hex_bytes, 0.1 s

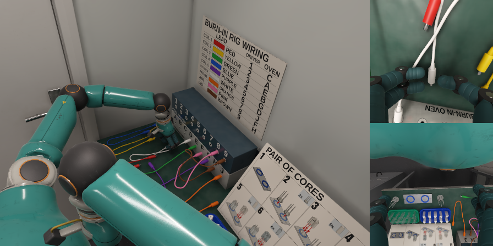R -108 514 231, 0 100 0, -52 0 85, 126, tips 0 -75 146, 12 74 147, -12 74 147. L -26 819 823, 12 99 7, -67 3 74, 17, tips 0 18 130, 12 -17 131, -12 -17 130. Base. Camera 840, 4 64 76, 100 -6 0

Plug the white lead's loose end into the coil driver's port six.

80080080080080080000080080080080080080080080080080C800857800800800DBC800800800800800800800800800800800800
